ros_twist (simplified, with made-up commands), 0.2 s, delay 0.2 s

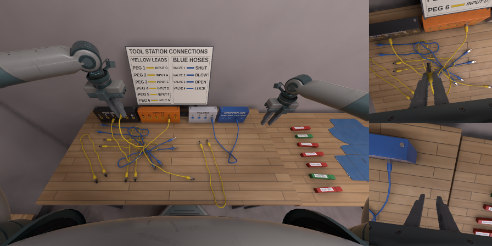R 585 -475 117, 0 0 -100, -1 -100 0, 30. L 524 291 260, 0 -1 -100, -1 -100 1, 12. Base. Head 0 52. Camera 131 -1 702, 61 0 -79, 0 -100 0

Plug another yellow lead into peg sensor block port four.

right_twist: {linear: {x: 0.000, y: 0.000, z: 0.000}, angular: {x: 0.00, y: 0.00, z: 0.00}}
right_gripper: {position: 0.030}
left_twist: {linear: {x: 0.103, y: 0.179, z: -0.208}, angular: {x: 0.02, y: -0.02, z: 0.04}}
left_gripper: {position: 0.000}
cmd_vel: {linear: {x: 0.000, y: 0.000}, angular: {z: 0.00}}
head: {pan: 0.00, tilt: 0.00}
